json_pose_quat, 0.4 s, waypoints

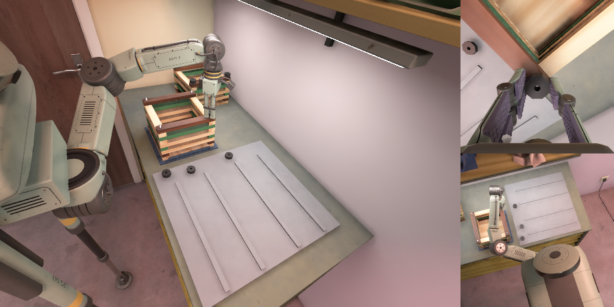R 698 216 192, 0 0 -100, 66 75 0, 32. Base. Camera 357 -448 674, 41 59 -69, 87 -49 10
{"arm": {"position": [0.698, 0.216, 0.192], "rotation": [0.001, -0.351, -0.936, 0.001], "gripper": 0.032}, "base": [0.000, 0.000, 0.000]}

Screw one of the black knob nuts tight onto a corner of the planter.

{"arm": {"rotation": [0.001, -0.662, -0.750, 0.000], "gripper": 0.022}}
